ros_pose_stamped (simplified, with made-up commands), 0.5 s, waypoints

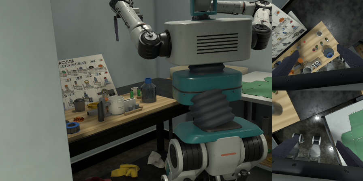R 355 -114 268, 0 0 -100, 0 -100 0, 128. L 576 242 368, 0 0 -100, 0 -100 0, 128. Base. Camera -1144 502 512, 95 -16 -25, -18 -98 -6
right_pose: {position: {x: 0.3549, y: -0.1140, z: 0.2678}, orientation: {x: -1.000, y: 0.000, z: 0.001, w: 0.001}}
right_gripper: {position: 0.1280}
left_pose: {position: {x: 0.5759, y: 0.2422, z: 0.3684}, orientation: {x: 1.000, y: 0.000, z: 0.000, w: 0.001}}
left_gripper: {position: 0.1280}
base: {forward: 0.0000, left: 0.0000, turn_left: 0.000}

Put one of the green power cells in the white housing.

right_pose: {position: {x: 0.3547, y: -0.1141, z: 0.2678}, orientation: {x: -1.000, y: 0.000, z: 0.000, w: 0.001}}
left_pose: {position: {x: 0.5756, y: 0.2420, z: 0.3686}, orientation: {x: 1.000, y: 0.000, z: 0.000, w: 0.000}}
base: {forward: 0.0000, left: 0.0000, turn_left: 0.307}
